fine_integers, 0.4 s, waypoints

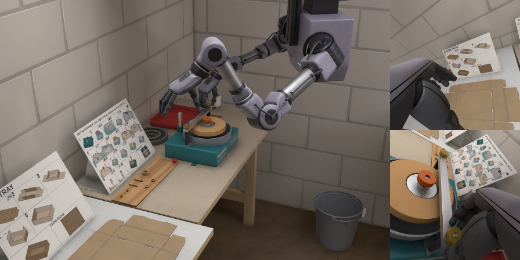R 383 -416 185, 0 -1 -100, 87 50 -1, 33, tips 15 22 124, 23 70 125, 5 71 125, -11 41 63, -27 38 57. L 593 425 527, 0 0 -100, -100 0 0, 96, tips 15 12 123, 26 -105 124, 5 -106 125, -16 -106 122, -40 -102 103. Base. Camera 725 1995 1202, -10 -90 -43, -99 12 -1
38291,-41598,18468,15657,27177,-190,3317,1515,2239,12396,2260,7047,12470,500,7065,12506,-1141,4060,6336,-2721,3822,5745,59265,42462,52724,22210,-22211,-16,9600,1506,1199,12308,2592,-10544,12443,500,-10620,12530,-1612,-10633,12168,-3972,-10203,10318,0,0,0

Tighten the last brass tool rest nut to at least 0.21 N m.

38249,-41772,18557,4057,31158,-104,3245,1508,2219,12397,2242,7007,12464,500,7014,12493,-1155,4043,6527,-2738,3781,5921,59259,42472,52678,22214,-22216,1,9600,1500,1197,12309,2592,-10543,12444,500,-10619,12530,-1612,-10633,12168,-3972,-10202,10318,18,41,2
